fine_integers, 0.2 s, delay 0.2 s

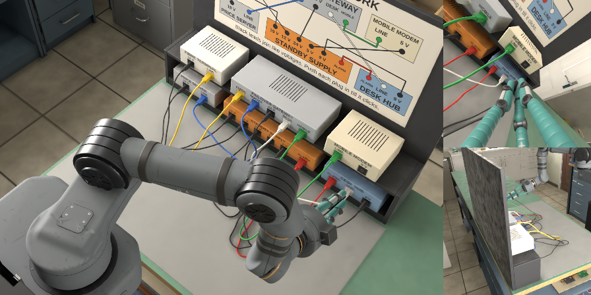R 596 -262 143, 94 -5 -35, 35 -2 94, 13. Base. Camera -143 -462 1257, 48 36 -80, 63 -77 4
59616,-26249,14313,14920,14219,9907,1340,0,0,0

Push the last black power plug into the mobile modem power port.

64377,-26185,16162,14643,14525,10154,20,2,-6,-1
